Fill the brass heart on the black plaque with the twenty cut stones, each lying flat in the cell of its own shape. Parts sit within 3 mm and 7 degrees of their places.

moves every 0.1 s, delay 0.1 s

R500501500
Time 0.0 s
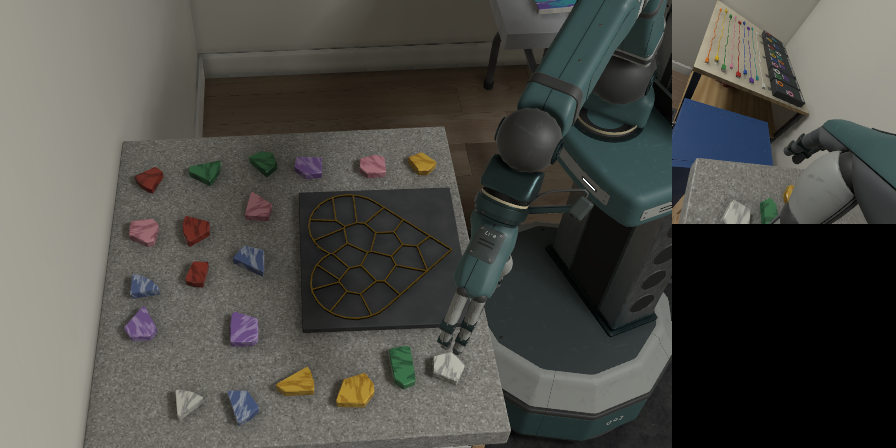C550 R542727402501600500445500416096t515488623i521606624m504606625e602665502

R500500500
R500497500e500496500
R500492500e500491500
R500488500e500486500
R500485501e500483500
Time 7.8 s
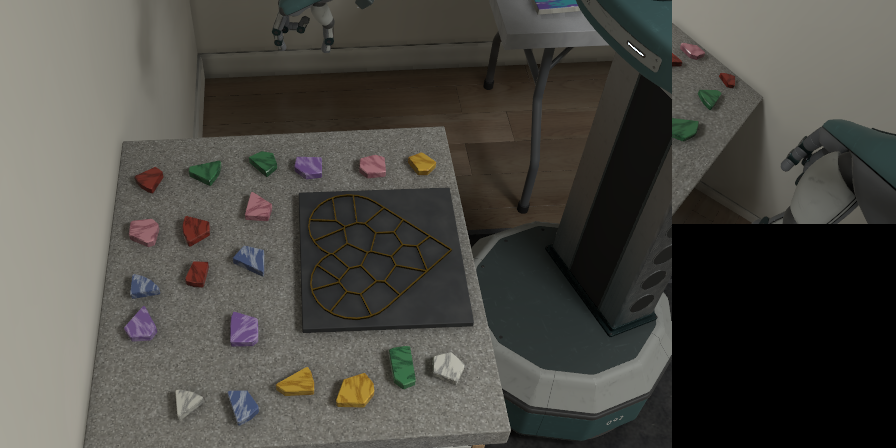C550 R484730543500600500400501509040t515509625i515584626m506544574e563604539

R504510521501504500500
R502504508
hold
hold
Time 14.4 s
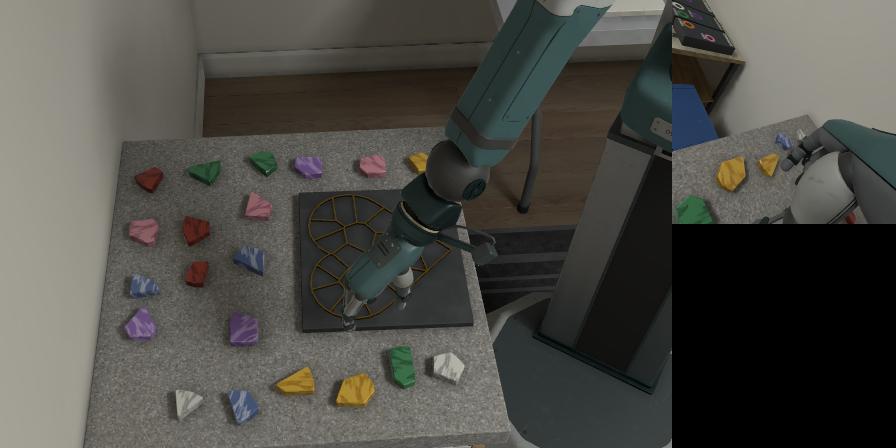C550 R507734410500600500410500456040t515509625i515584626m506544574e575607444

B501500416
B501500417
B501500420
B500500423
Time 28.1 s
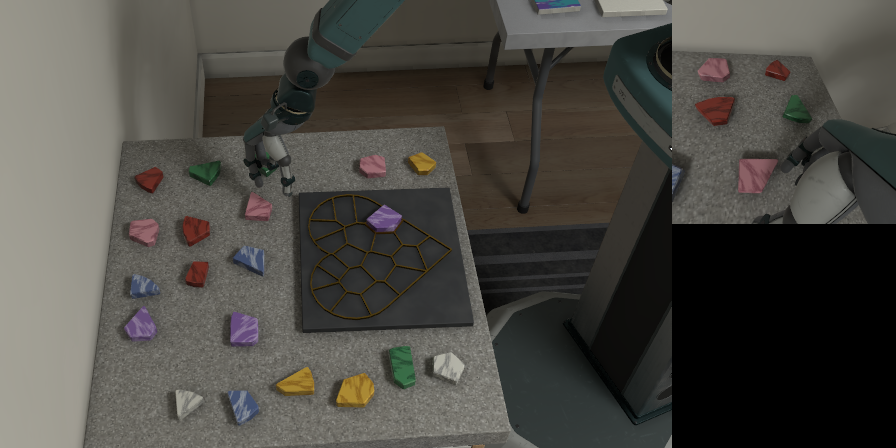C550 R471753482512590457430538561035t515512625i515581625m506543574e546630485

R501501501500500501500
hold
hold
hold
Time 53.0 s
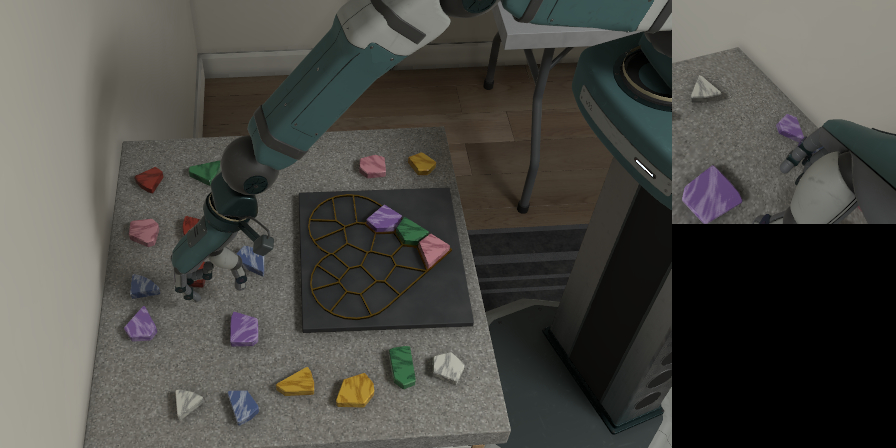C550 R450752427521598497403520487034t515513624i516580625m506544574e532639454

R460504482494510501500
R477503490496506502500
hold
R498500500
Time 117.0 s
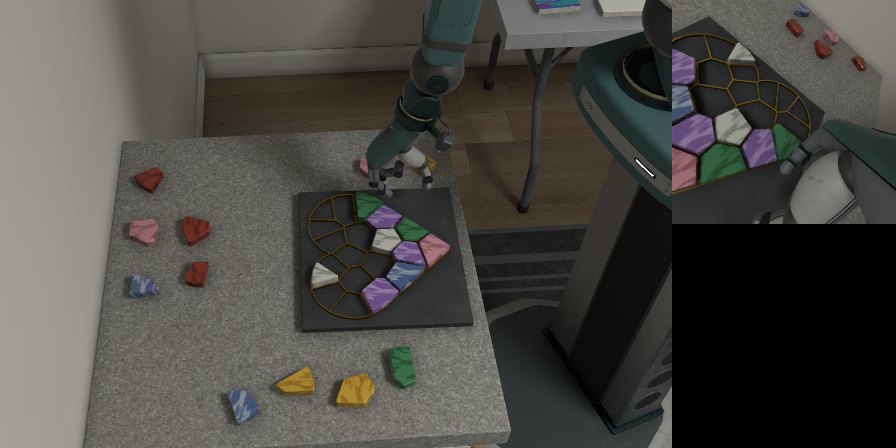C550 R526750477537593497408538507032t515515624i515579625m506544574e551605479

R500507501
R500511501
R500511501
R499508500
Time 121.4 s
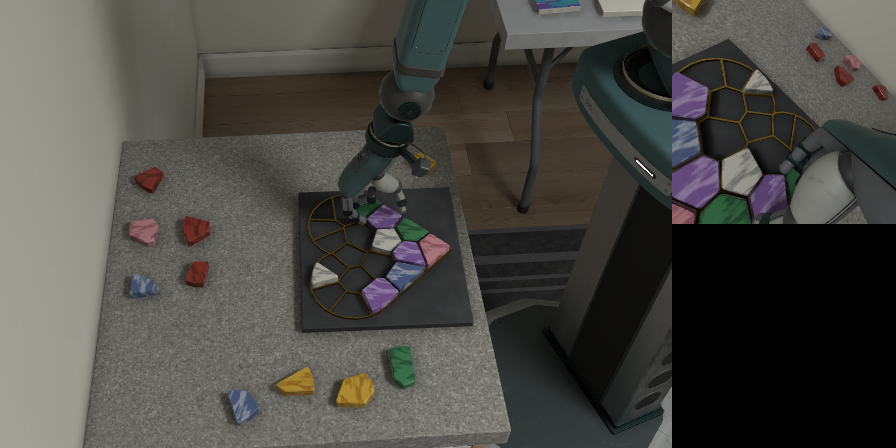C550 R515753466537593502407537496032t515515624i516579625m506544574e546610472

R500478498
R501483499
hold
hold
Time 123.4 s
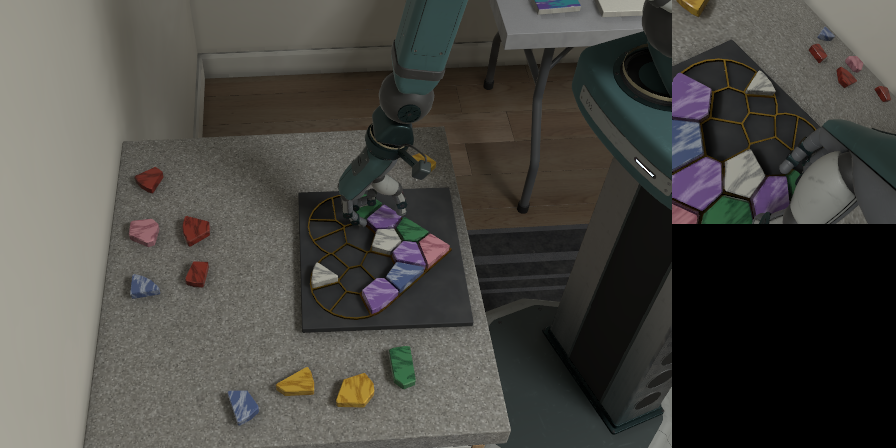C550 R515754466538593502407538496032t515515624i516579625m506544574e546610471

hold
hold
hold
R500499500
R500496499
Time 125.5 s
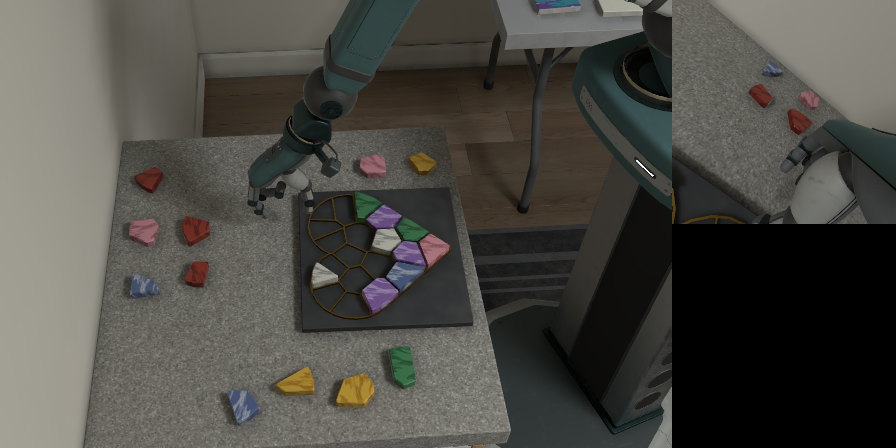C550 R474751466518598496402518504035t515512624i516581625m506544574e539620472

R435509501498504512500
R443508501498504510500
R455507501498503508500
R475504501
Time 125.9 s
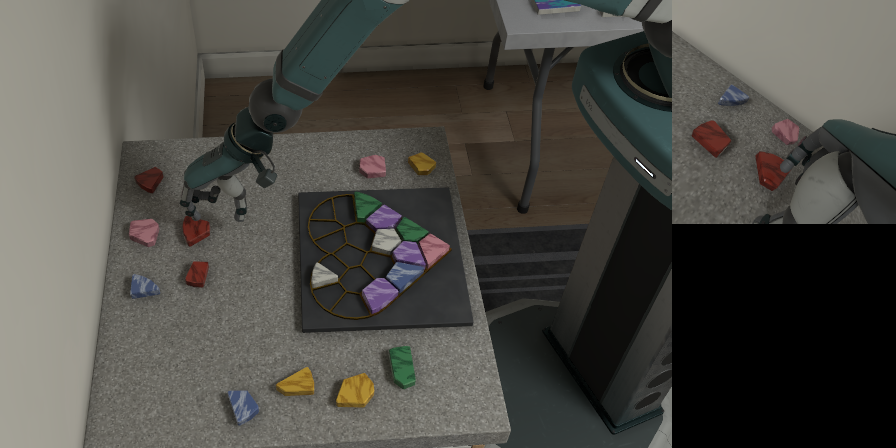C550 R448755467504600492401505509035t515512624i516581625m506544574e531634473

R491502501
R499501500500500502500
hold
R500501500
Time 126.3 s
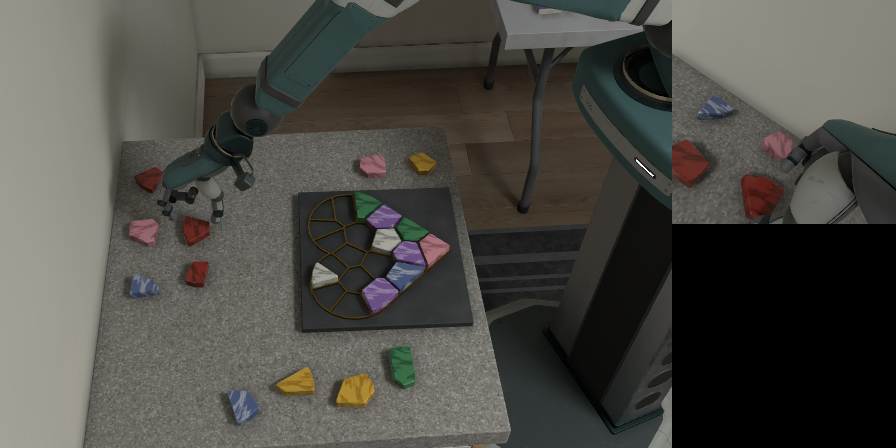C550 R441755467499600491401500510035t515512624i516581625m506544574e530639473

R500502500t500505500i500495500
R500507500
R501512500t500505500i500495500
R501513500t500504500i500496500
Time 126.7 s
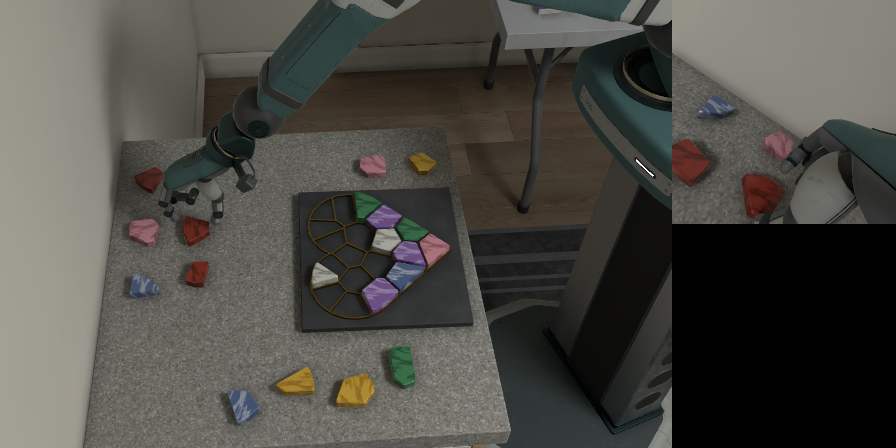C550 R441756467499600491401500510031t515515624i516578625m506544574e529640473

R500511500t500504500i500496500
R500508500t500504500i500496500
Rt500500499i499500500
Rt500504499i500497500m500500499
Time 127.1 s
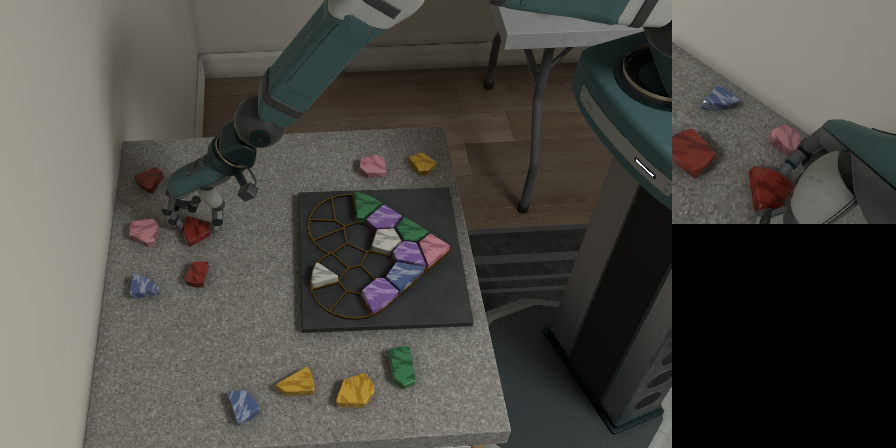C550 R441761467499600491401500510026t515518625i515575625m506544574e529643473

R500501500501499500500t501508499i501493499m500500497
R500501499504494500500t500510499i501490499
R499501498508488500500m500500497
R499501497512483500500t500510498i501489498m500500497
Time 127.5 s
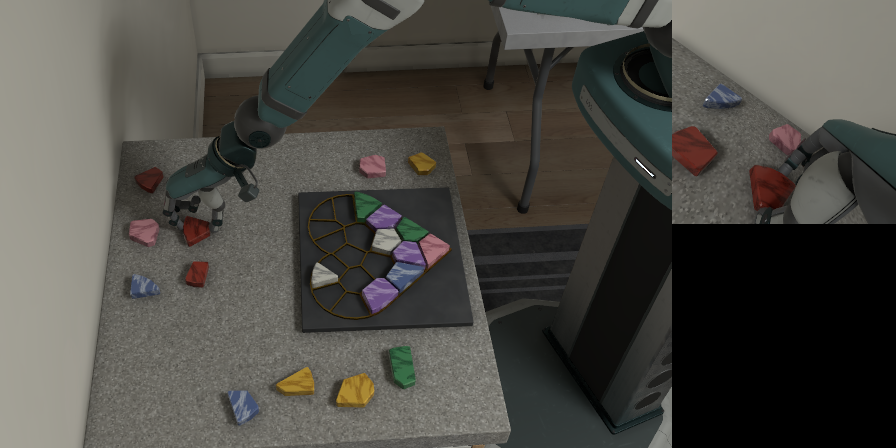C550 R441761467499600494400500507024t515520624i515574625m506544572e529643473

R499502497515479501500t501511498m500500497
R500502497516477503500m500500497
R501502497517477504500
R502502497517478505500m500500497
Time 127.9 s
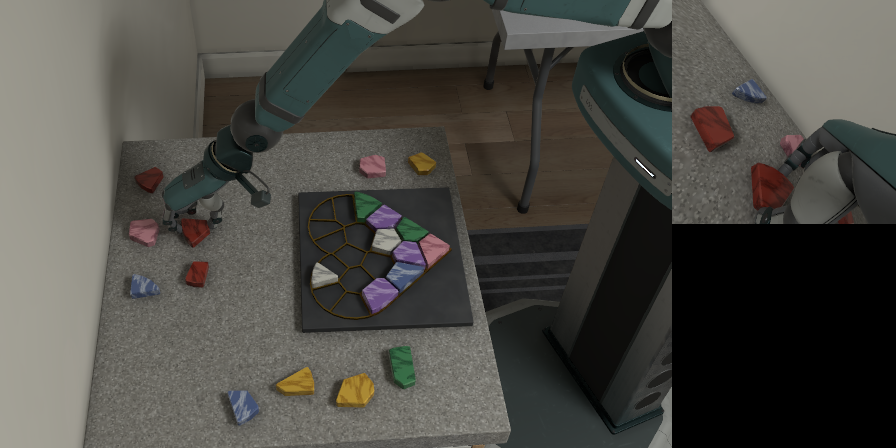C550 R441761467496599514402499479024t516520624i515573625m506544568e528643471

R502502497517478507500
R502502497517479509500
R502503498517480510500t500510498m500500497
R502503499515484510500
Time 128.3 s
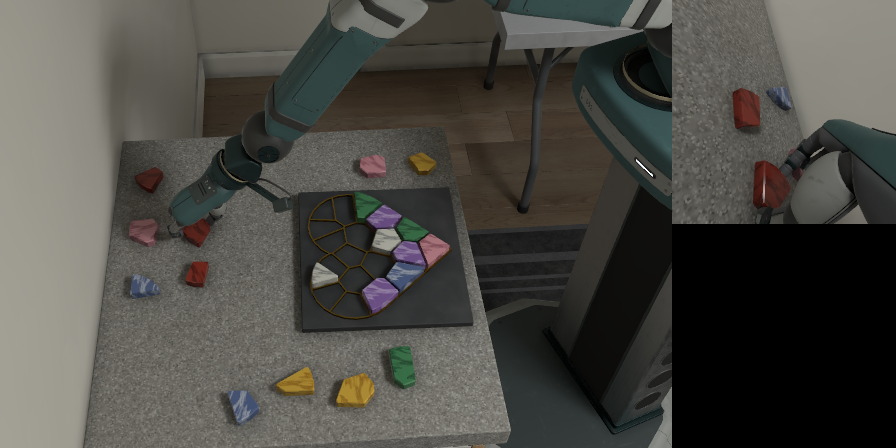C550 R441761466479592534414500449024t516520624i515573625m506544565e529643469

R502501499511488509500
R501494499506493506500
R503486498503497502500
R514481491501497498500
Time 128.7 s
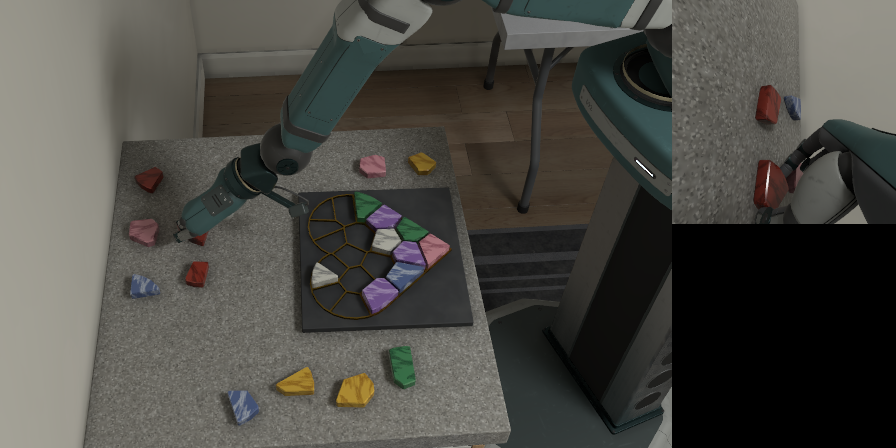C550 R441760466462582543425500434024t516520624i515573625m506544563e529642468

R529482482502495496500
R543489473503492495500
R551496467503491494500
R555494464503489493500
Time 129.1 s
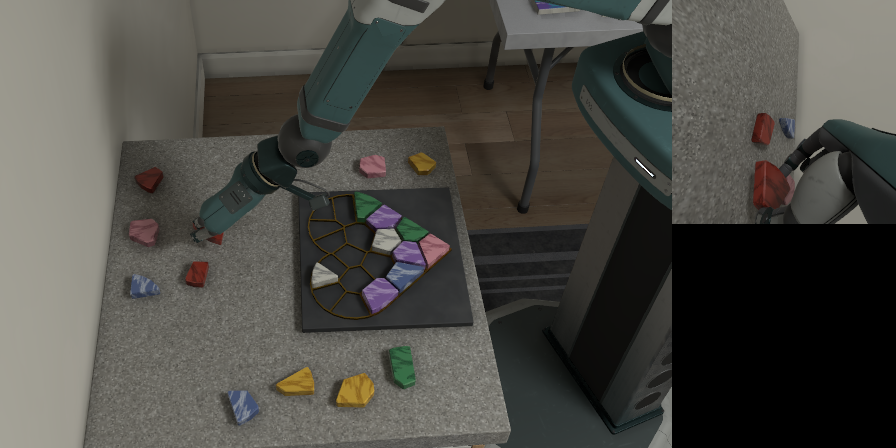C550 R451753459462582543430505429024t515520624i515573625m506544563e533631465

R557490464504488492500
R557492464504488492500
R557497463504488492500
R557501463504487491500
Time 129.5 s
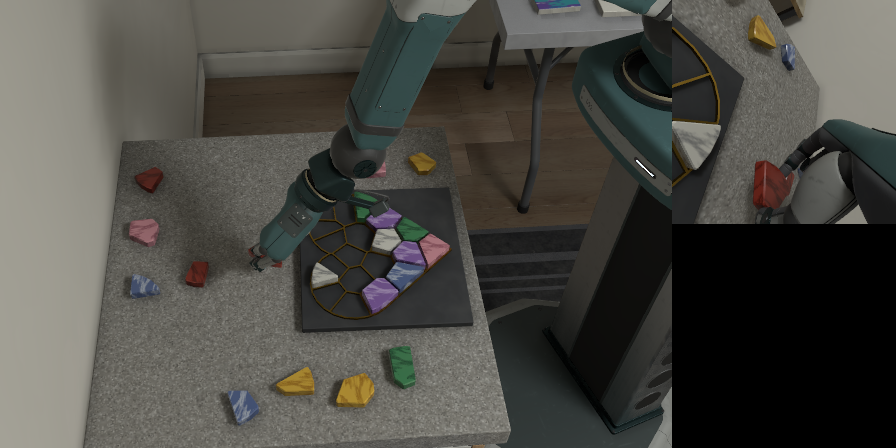C550 R474749444463583541444515419024t515520624i515573625m506544563e541619456

R556502463504487491500
R549505468504488493500
R539508474503490494500
R522507484
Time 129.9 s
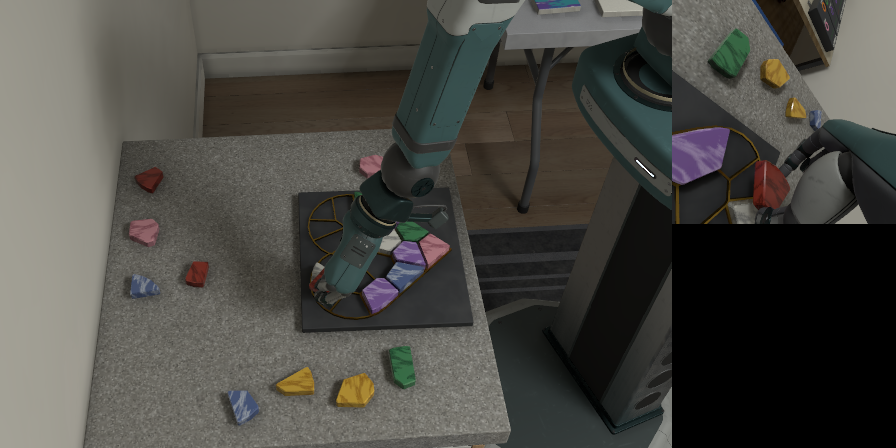C550 R496750430464585539462525411024t515520624i515573625m506544563e549613447

R508503493
R502501498500500499500
hold
hold
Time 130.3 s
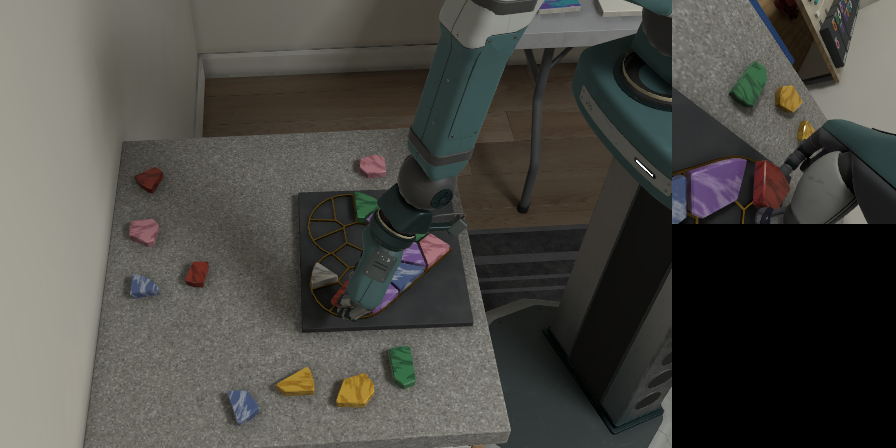C550 R502751426465585539467527410024t515520624i515573625m506544563e550613444

hold
hold
R500504500501499498500
R500506500503498497500
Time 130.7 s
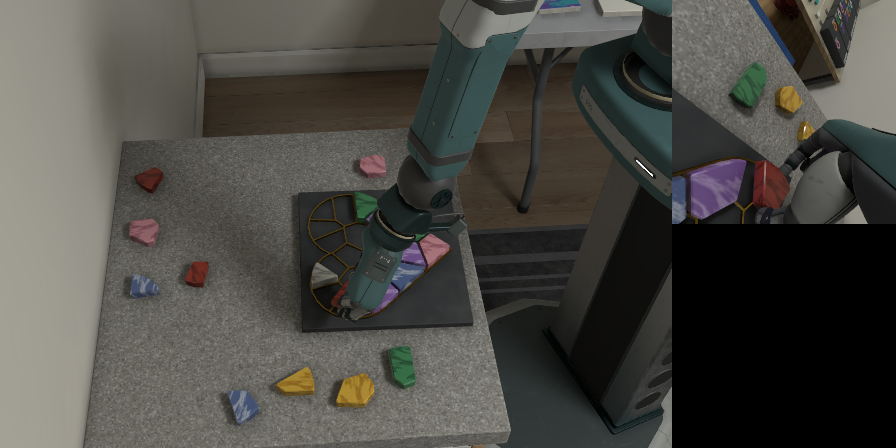C550 R502751426466586539467528410024t515520624i515573625m506544563e550613444

R499508500
R500508500501500499500
R500507500
R500506500500500500500
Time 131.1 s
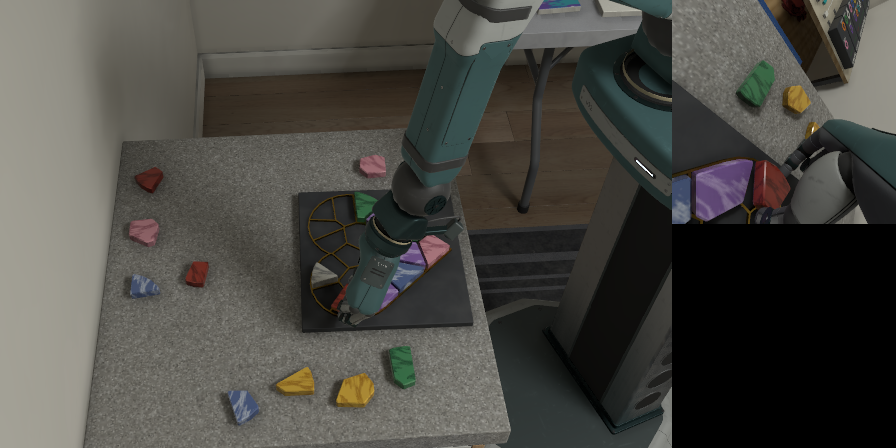C550 R502754426468586540469531410024t515520624i515573625m506544563e549615443

R500505500
R500504500
R500503499
R500503499
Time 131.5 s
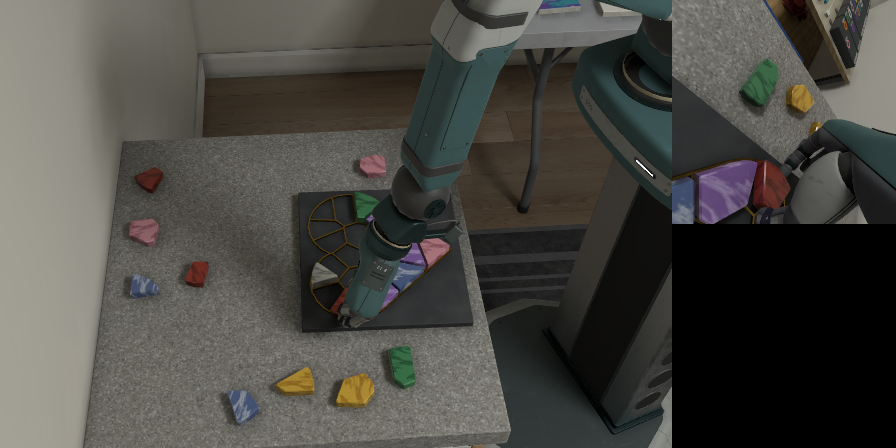C550 R502756426468586540469531410024t515520624i515573625m506544563e548617443

Rt499511498m500501500
hold
hold
Rt500505499i500495499
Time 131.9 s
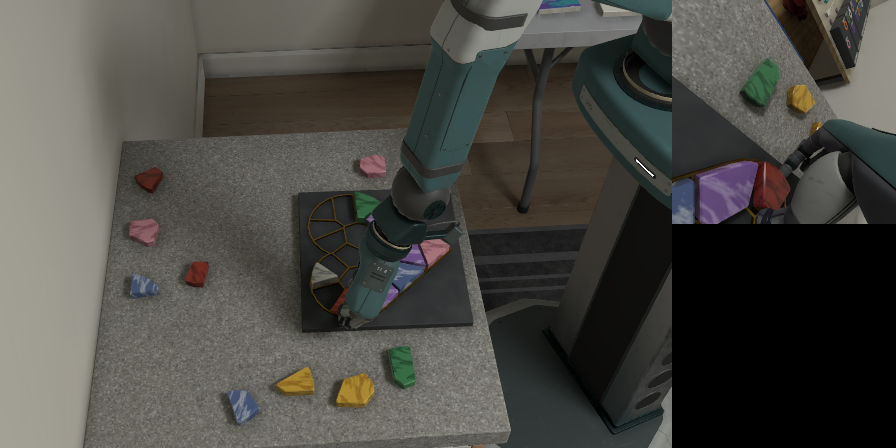C550 R502756426468586540469531410024t514519624i515573625m506545563e548617443

R500500499t501500500i500499500m500499500
R500499499t500498500i500502500
R500497500t500496500i500504500
R500493500t500495500i500506500m500499503
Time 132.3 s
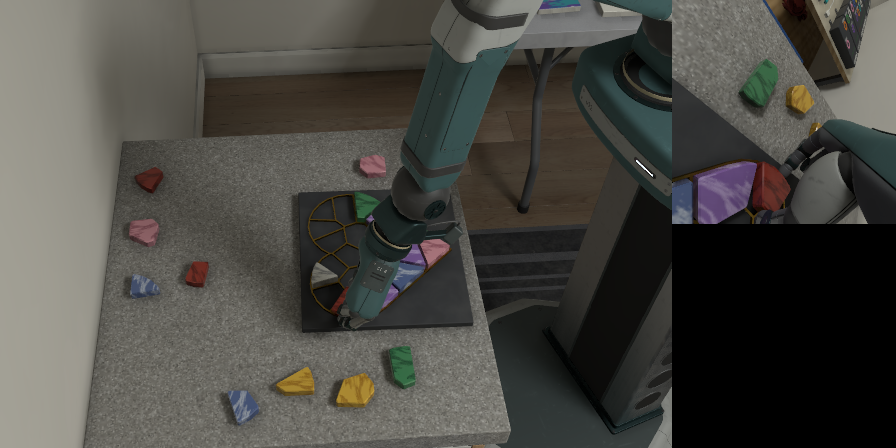C550 R502756426468586540469531410027t515517624i515574625m506544563e548617443

R500488500i500506500m500500506
R500485500t501498500i500504500m500499507
R498485501500502499500m500500506
R489491504498509495500m500500505
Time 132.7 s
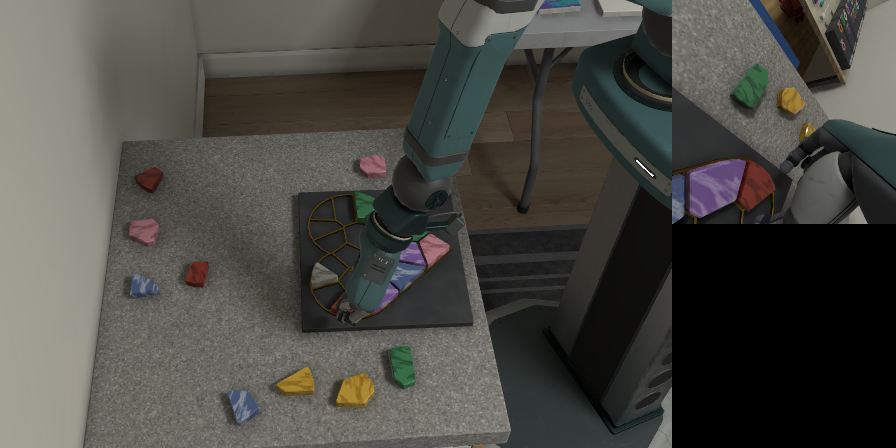C550 R502750426468586540469531410033t515513624i515580625m506543569e550613444

R476498507497519490500m500501504
R462502512494529486500
R452502516493536486500
R448501519492539487500
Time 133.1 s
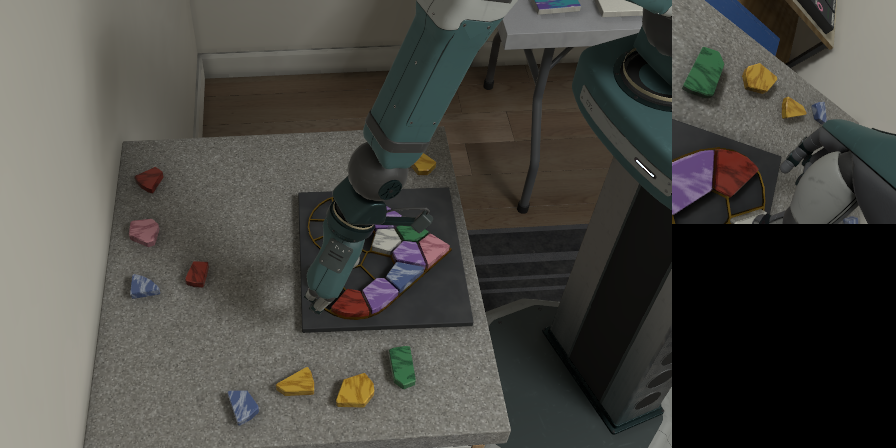C550 R492749429494591541447532422034t515513624i515580625m506544574e548614448

R446502521491541489500
R445506523491541492500
R443509524491541494500
R442509525491542495500
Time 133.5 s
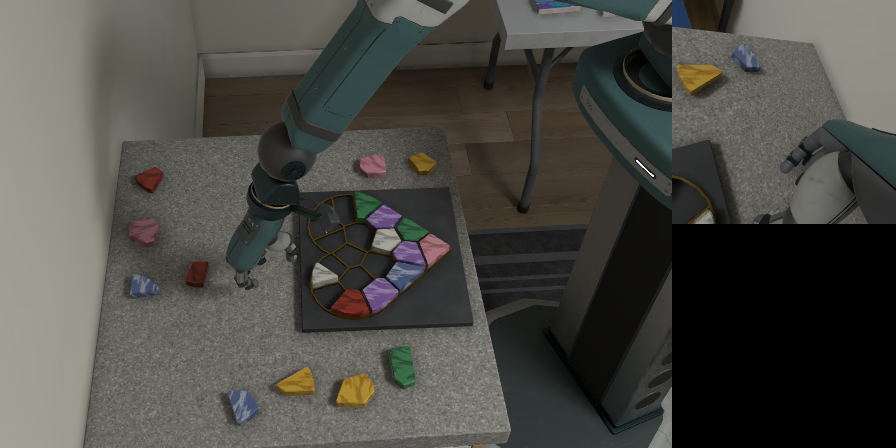C550 R470750437528593522416535459034t515513624i515580625m506544574e538625455

R443507525491541497500
R451506522492535498500
R461505518494528500500
R478503510496516501500
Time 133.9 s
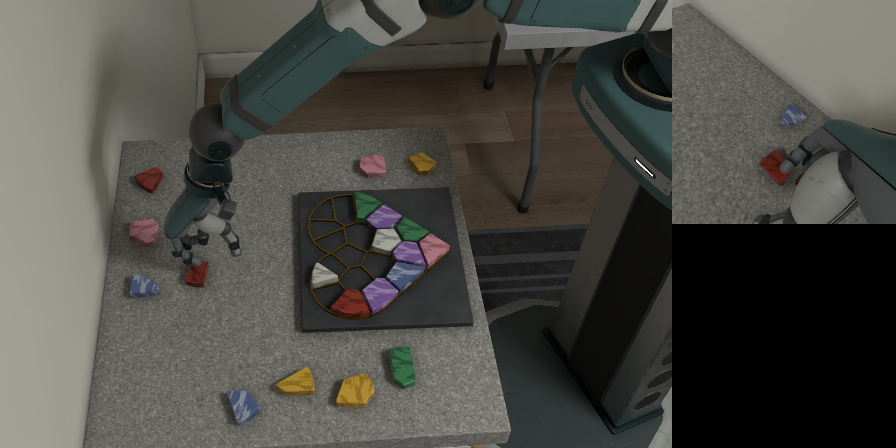C550 R449753446538592492408538504034t515513624i515580625m506544574e529643462

R492502504
hold
hold
R500506500
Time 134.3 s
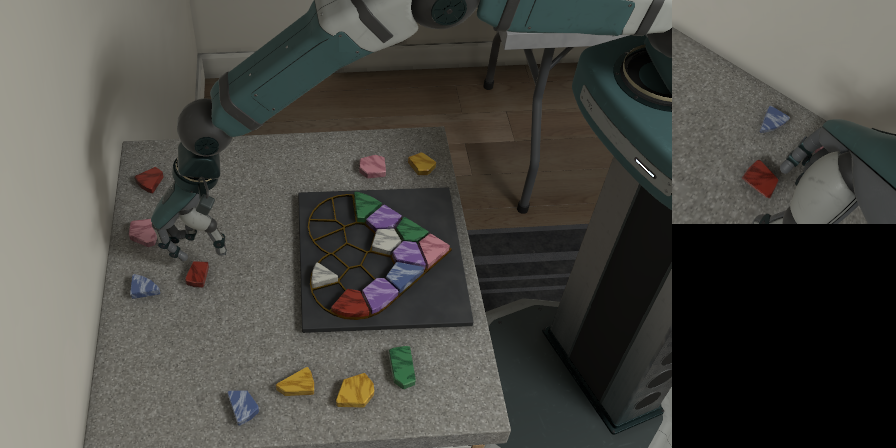C550 R445753447536592487408537512034t515513624i515580625m506544574e528648464

R500511500
R501513500
R502511500500501500500
R509507500497510500500
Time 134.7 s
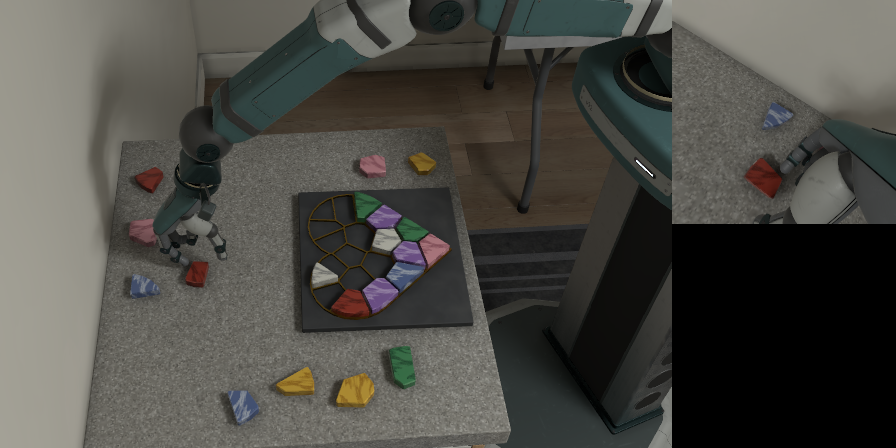C550 R446757447536593487408537512034t515513624i515580625m506544574e528650464

R517503500494518501500
R520500499494520502500
R519500497494518502500
R518501494495515502500
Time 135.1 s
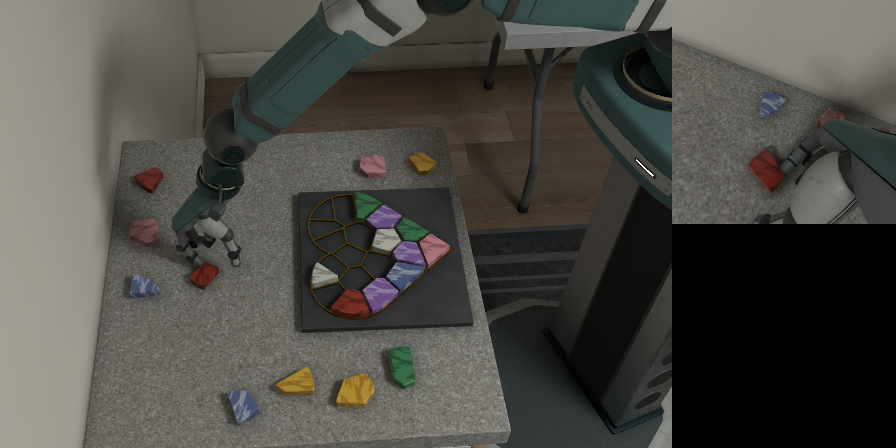C550 R452758446529592472412537530034t515513624i515580625m506544574e529643464

R518502491495511501500
R516501489497507501500
R512501488498504501500
R507499492
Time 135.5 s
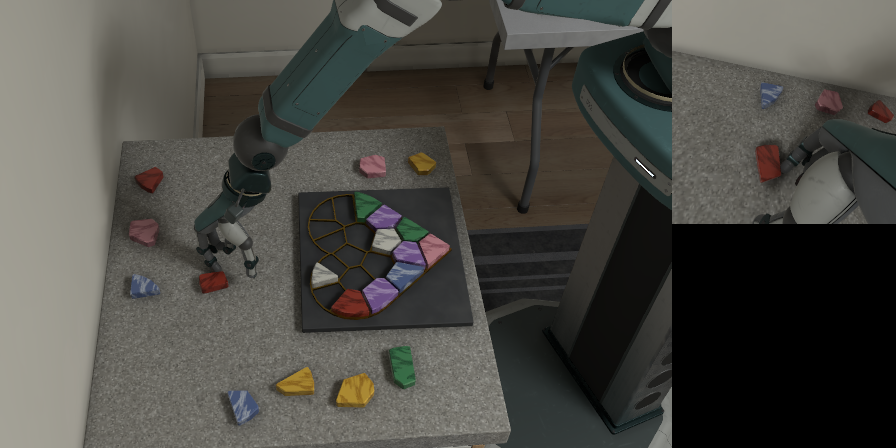C550 R458758442522590463416537541034t515513624i515580625m506544574e531636462

R502497497499501500500
R500491499
R500487500500499500500
R497491499502492504500
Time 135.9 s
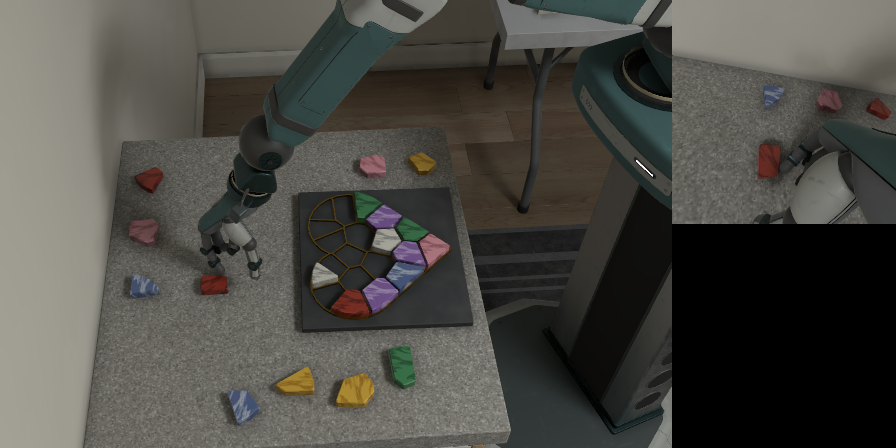C550 R459755441521590462417537542034t515513624i515580625m506544574e533634461

R493498497504485508500
R489503495507478511500
R488504494509474513500
R488503494511472515500
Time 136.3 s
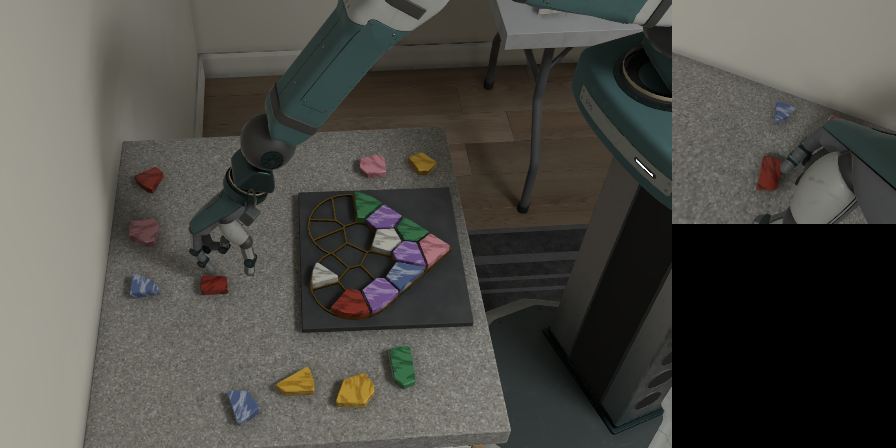C550 R456754440518595474405524522034t515513624i515580625m506544574e533633461

R489502495512473515500
R491503496511477514500
R493505496509483511500
R496504497505491507500
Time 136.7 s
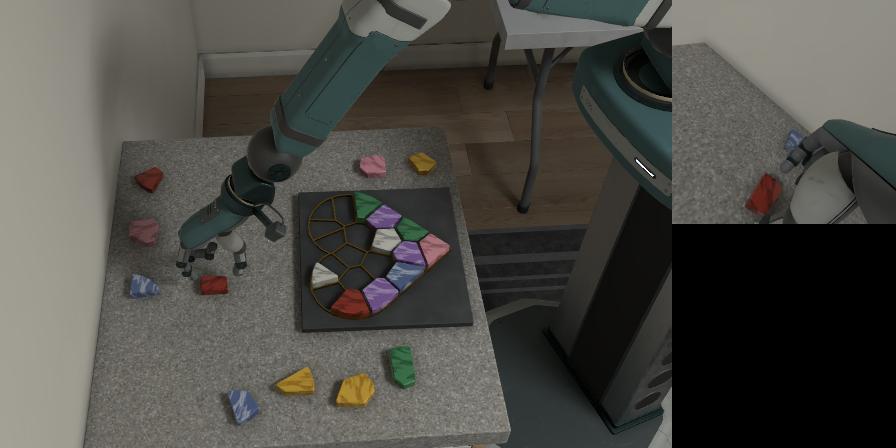C550 R451755439504600495401503489034t515513624i515580625m506544574e533634459

hold
hold
R500501500500500500500
hold
R500504500t500505500i500495500
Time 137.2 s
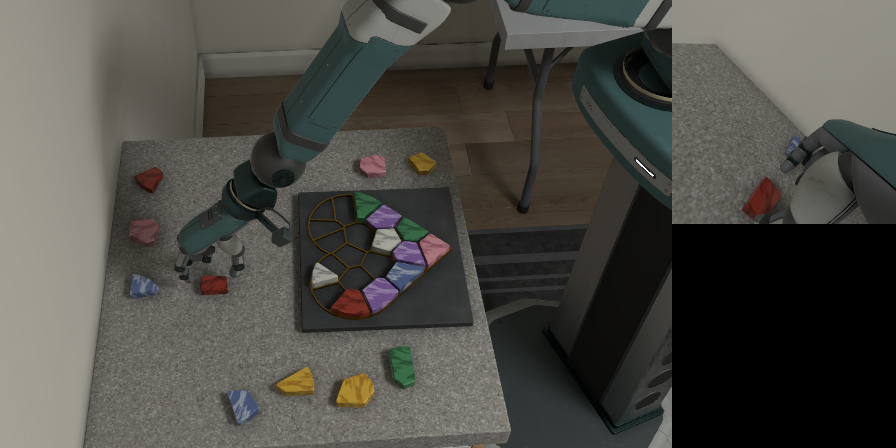C550 R450755438500600498401500484034t515513624i515580625m506544574e533635459

R500509499500500499500
R500513499
R500514500t500504500i500496500
R501510500i500496500
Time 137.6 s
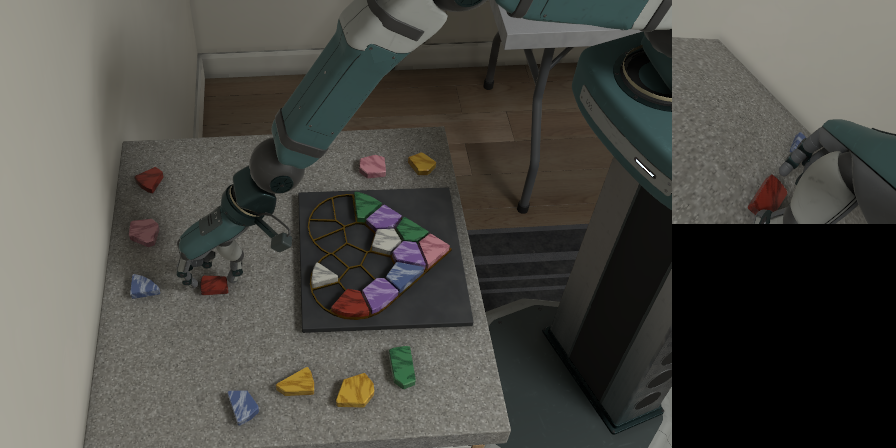C550 R450759438501600498401501484027t515518624i515576625m506544574e532637458

R500505500t500503500i500496500
R500502500t500503500i500499500
Rt500502500i500498500
R500501501498503500500t500506499i501494499m500500498
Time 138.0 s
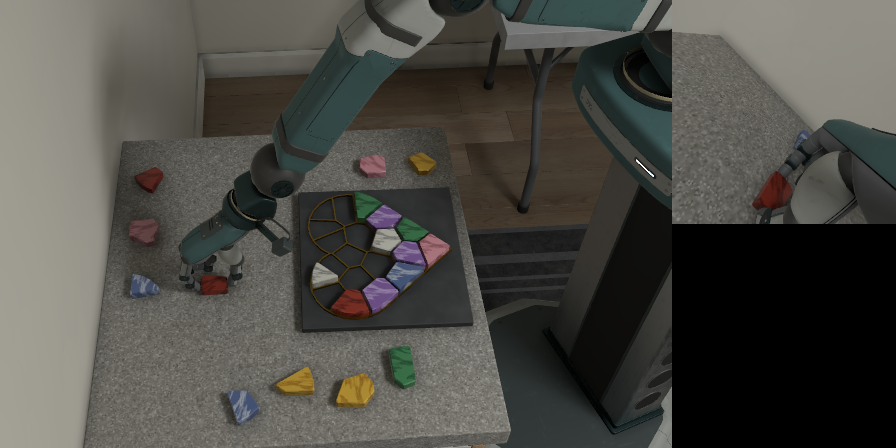C550 R450761438501600498401500484024t515519624i515573625m506544574e531639458

R500502501494508500500t500509498i501490498m500500497
R500502502490515499500m500500497
R500502503486519499500t501510499i501490499m500500497
R501502504484522501500m500500497
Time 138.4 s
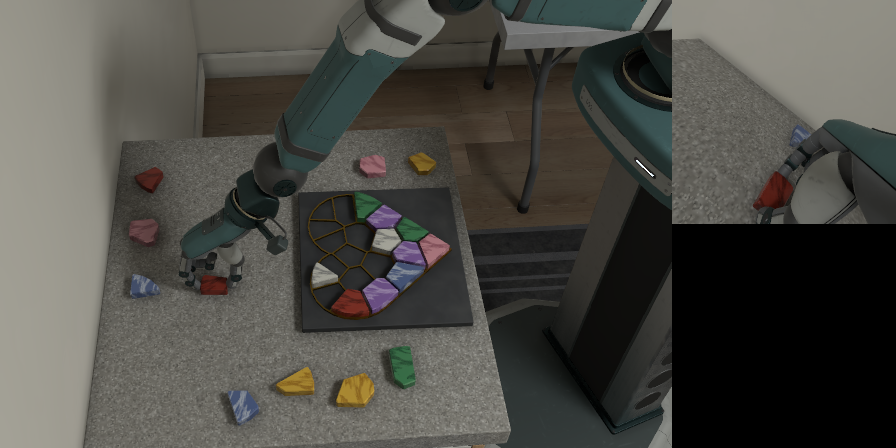C550 R450761438500599487400500499023t515520624i515572625m506544571e531639459

R502502504482522502500m500500497
R502503504482521504500i501490498m500500497
R502503503481520505500
R502504503482518506500m500500497
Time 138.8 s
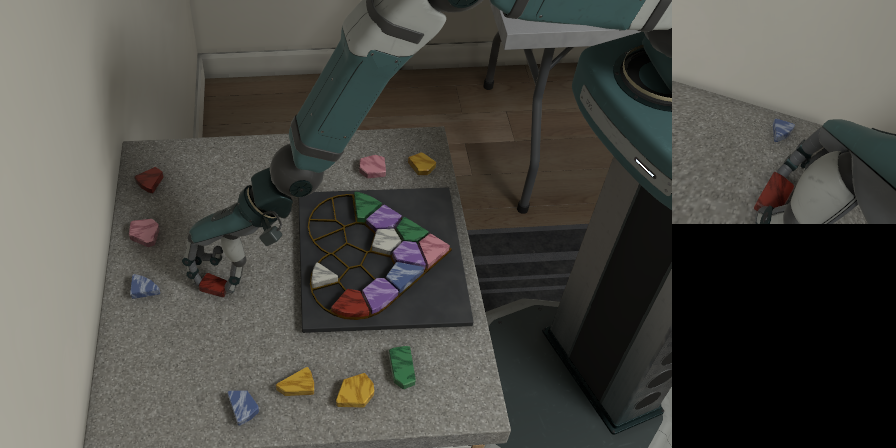C550 R450761439488592464404500529022t515521624i515572626m507544567e531639460

R502504502485514506500
R502499501490509505500
R501489500t501510498m500501498
R509483502498502499500
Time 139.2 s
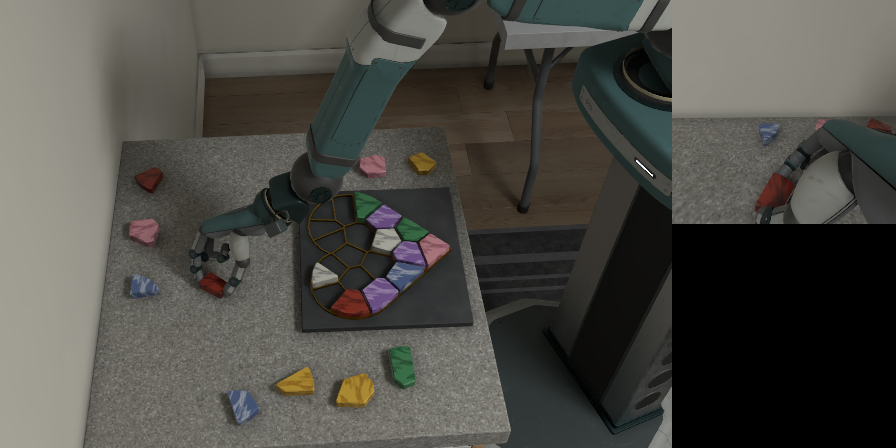C550 R451760439474583450411500546023t515520624i515572625m507544565e530641461

R524481505498502495500
R542483509498503492500
R555483511498504489500
R562487512498505487500
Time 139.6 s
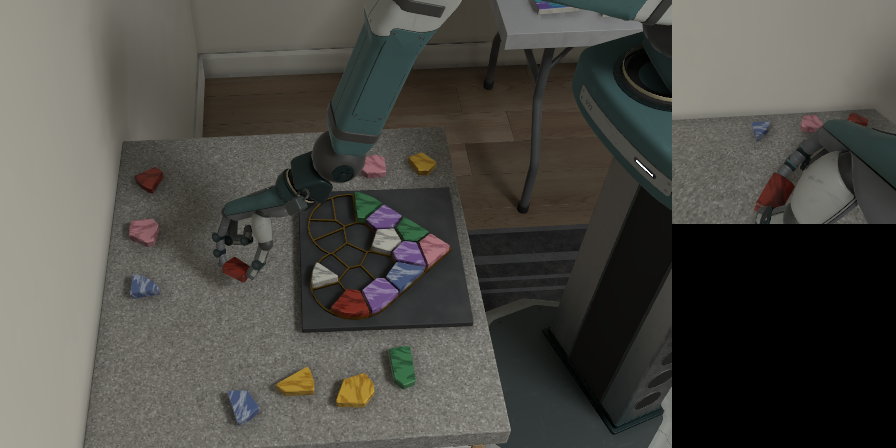C550 R463752442478583449413508549023t516520624i515572625m507545563e534630462

R565494512498505485500
R560502511499504486500
R551507509500502487500
R535508506501501491500
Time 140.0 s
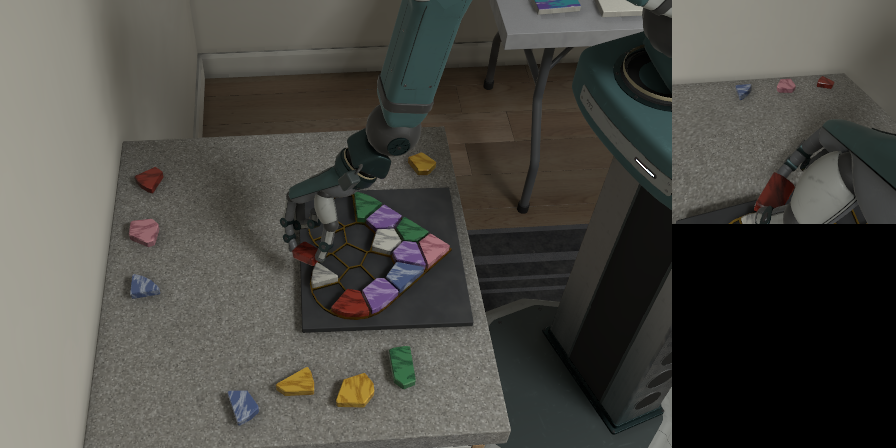C550 R489750446491585448420525555023t516520624i515572625m507545563e542616464

R516505503
R504502500500500498500
hold
hold
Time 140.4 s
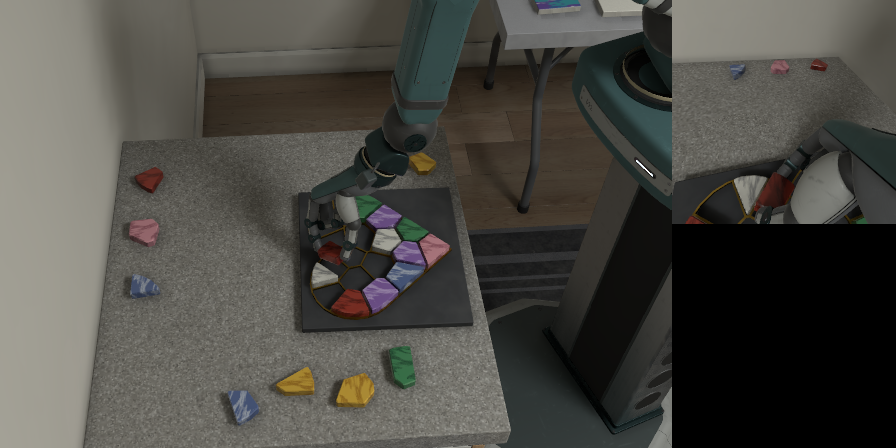C550 R496751447495586449422529556023t516520624i515572625m507545563e543614464

R500504500
R499506501499501500500
R499508501
R500509500
